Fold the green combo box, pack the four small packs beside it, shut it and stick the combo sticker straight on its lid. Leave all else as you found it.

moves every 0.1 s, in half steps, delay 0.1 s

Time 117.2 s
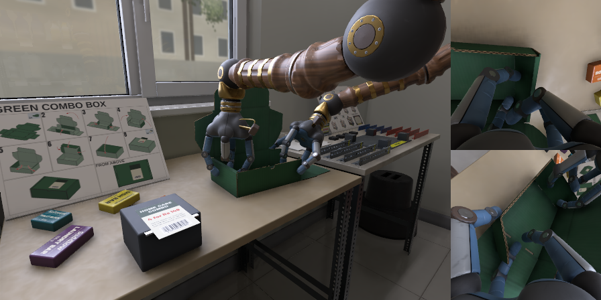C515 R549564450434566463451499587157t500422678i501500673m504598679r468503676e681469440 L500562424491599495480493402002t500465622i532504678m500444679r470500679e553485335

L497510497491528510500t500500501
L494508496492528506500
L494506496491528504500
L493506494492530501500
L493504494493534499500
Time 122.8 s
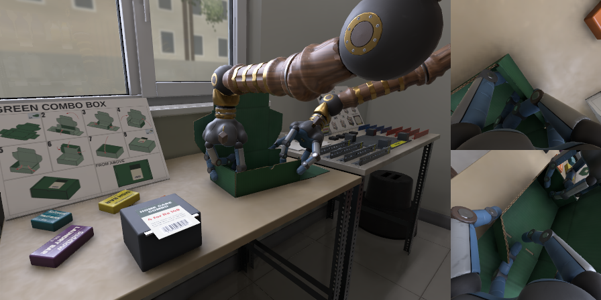C515 R549564449434565463451499587158t500422678i501500673m504599679r469504676e680470439 L498566423495600498427495432000t500464612i532496678m500478679r469506679e551484334

Lt500507516r507490498
L499524492
R500506500 L497508493495506509500
L494494492489508516500
R496504502499496503500 L493494490492504512500
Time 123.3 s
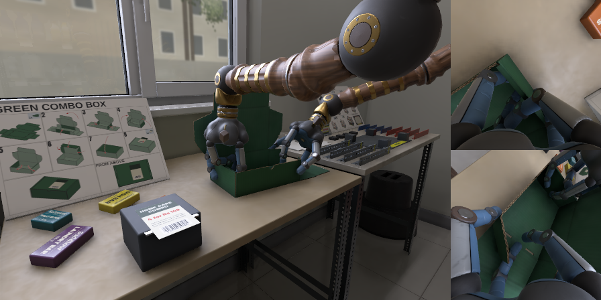C515 R549564449434565463451499587157t500422678i501500673m504598679r469504676e680470439 L497566423490599495426489434000t500466615i533495679m500478679r470506679e551484335

R493504503499492503500 L494496487498500505500t500500505r500492500
R492506506501488502500 L497500482501496502500t500501503r498490501
R488506507502486504500r490495503 L495500478501492502500t500502503r498490501
R482506510501484502500m501493501r486490504 L495500478499490503500t500504503r498490501
R481506511499484503500r486490504 L495500478498490501500t500504504r499490501
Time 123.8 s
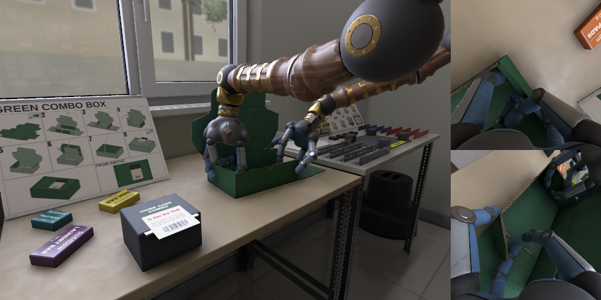C515 R546564450437565458444499583157t500419678i501500673m504595680r469502676e676469442 L496565420488599492432485428000t500466617i534494679m500478679r469504679e552485334

R482506510499486503500t500506500m502498500r486491504 L496500480500492500500t500504506r500490500
R487506506499488503500m501501499r486495504 L497502484501496502500
R493506503t500508500m501495500r486499504 L497502488
L499500494500502500500
L500500496t500496506r502497499
